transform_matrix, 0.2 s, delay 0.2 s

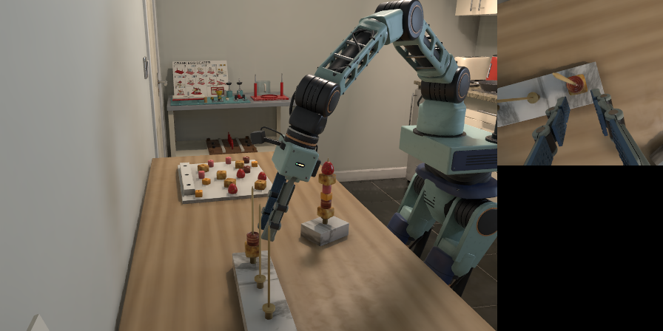R 638 383 117, 34 -1 -94, -2 -100 0, 36. Base. Camera 794 1160 504, -14 -94 -31, -99 15 -1
matrix: 0.942 -0.019 0.336 0.638 -0.017 -1.000 -0.008 0.383 0.337 0.002 -0.942 0.117; gripper: 0.036
base: 0.000 0.000 0.000

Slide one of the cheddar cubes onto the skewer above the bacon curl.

matrix: 0.935 -0.119 0.335 0.619 -0.113 -0.993 -0.038 0.302 0.337 -0.002 -0.942 0.123
